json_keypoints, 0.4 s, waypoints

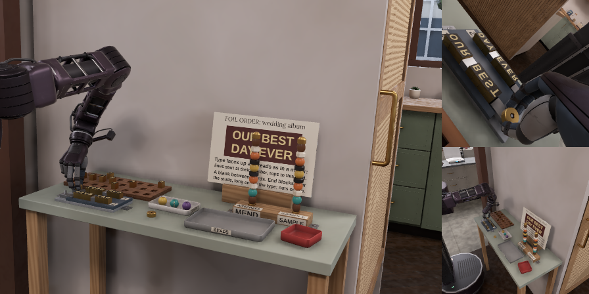R 395 -15 31, 0 0 -100, -92 -40 0, 17, tips 13 25 104, 20 54 105, 5 55 105, -9 35 47, -18 35 43. Base. Camera -600 -1058 462, 84 49 -21, 51 -86 5
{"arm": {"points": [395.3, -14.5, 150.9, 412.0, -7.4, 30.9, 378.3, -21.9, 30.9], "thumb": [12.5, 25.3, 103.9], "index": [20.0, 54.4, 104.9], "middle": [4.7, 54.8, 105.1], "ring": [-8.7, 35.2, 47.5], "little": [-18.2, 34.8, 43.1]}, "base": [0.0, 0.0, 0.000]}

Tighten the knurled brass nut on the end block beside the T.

{"arm": {"points": [394.3, -15.6, 151.0, 402.5, -21.8, 31.0, 385.3, -9.7, 31.0], "thumb": [16.6, 50.8, 93.4], "index": [18.3, 40.1, 100.8], "middle": [5.0, 41.9, 99.2], "ring": [-8.9, 35.3, 47.3], "little": [-17.6, 34.0, 43.7]}, "base": [0.0, 0.1, 0.000]}
